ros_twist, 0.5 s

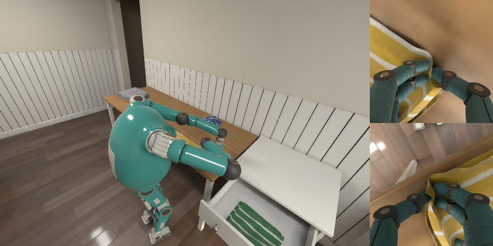R 333 -145 815, 3 13 -99, 15 98 13, 2, tips 0 -8 143, 12 11 145, -12 10 145. L 474 -115 815, -10 9 -99, 66 -74 -13, 2, tips 0 9 142, 12 -10 144, -12 -11 145. Base. Camera -202 -765 1666, 45 73 -52, 87 -50 5

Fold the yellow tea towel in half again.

right_twist: {linear: {x: 0.000, y: 0.008, z: 0.058}, angular: {x: -0.11, y: 0.01, z: 0.08}}
right_gripper: {position: 0.000}
right_thumb: {thumb_x: 0.000, thumb_y: 0.000, thumb_z: 0.000}
right_index: {index_x: 0.000, index_y: -0.003, index_z: 0.000}
right_middle: {middle_x: 0.000, middle_y: -0.002, middle_z: 0.000}
left_twist: {linear: {x: -0.002, y: 0.008, z: 0.062}, angular: {x: -0.09, y: -0.08, z: -0.06}}
left_gripper: {position: 0.000}
left_thumb: {thumb_x: 0.000, thumb_y: -0.002, thumb_z: 0.000}
left_index: {index_x: 0.000, index_y: 0.000, index_z: 0.000}
left_middle: {middle_x: 0.000, middle_y: 0.002, middle_z: 0.000}
cmd_vel: {linear: {x: 0.000, y: 0.000}, angular: {z: 0.000}}
